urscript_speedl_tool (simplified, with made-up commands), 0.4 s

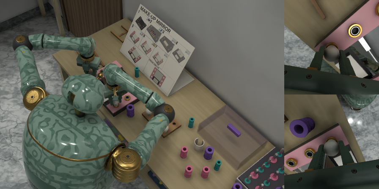R -126 1368 1012, 0 100 0, -93 0 -37, 34. L -262 1369 1185, 0 100 -1, 96 -1 -28, 34. Base. Camera 1438, 0 79 61, 100 0 0

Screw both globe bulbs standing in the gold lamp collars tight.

right: speedl(in_tool([0.001, 0.000, 0.002, -0.01, 0.00, 1.70]), a=5)
right: rq_move(184)
left: speedl(in_tool([0.000, 0.000, 0.000, -0.01, -0.01, 1.71]), a=5)
left: rq_move(184)
set_base([0.000, 0.000, 0.000])
